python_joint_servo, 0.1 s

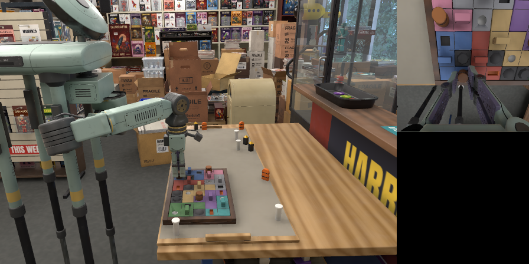R joints 101 100 -74 137 -72 94 38, 495 -163 56, 0 -1 -100, -1 -100 1, 21. Torso joints 619. Base. Camera 565 -1132 550, 0 94 -34, 100 -1 -2
arm.servo_j([1.770, 1.739, -1.288, 2.389, -1.257, 1.640, 0.663])
arm.gripper.move(0.021)
torso.move(0.619)
base.move(0.000, 0.000, 0.000)

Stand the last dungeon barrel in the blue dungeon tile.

arm.servo_j([1.765, 1.740, -1.294, 2.384, -1.254, 1.643, 0.662])
arm.gripper.move(0.036)
